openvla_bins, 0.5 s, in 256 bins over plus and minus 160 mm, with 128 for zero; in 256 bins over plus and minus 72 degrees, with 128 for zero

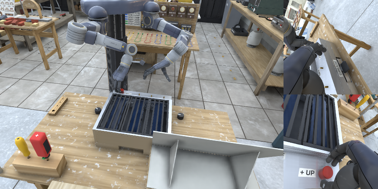R -121 -34 1072, -4 79 61, -54 50 -68, 38, tips 15 20 124, 24 73 126, 6 73 125, -10 40 65, -21 39 59. L 96 -89 1114, -9 95 30, 99 12 -9, 96, tips 15 31 112, 21 -124 112, 4 -125 114, -12 -125 109, -29 -120 89. Base. Camera 761, 4 -79 -61

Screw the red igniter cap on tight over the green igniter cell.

128 127 129 132 50 68 101 128 128 128 128 128 128 128 128 128 128 128 128 128 128 128 127 128 128 128 128 128 255 128 128 128 128 128 128 128 128 128 128 128 128 128 128 128 128 128 128
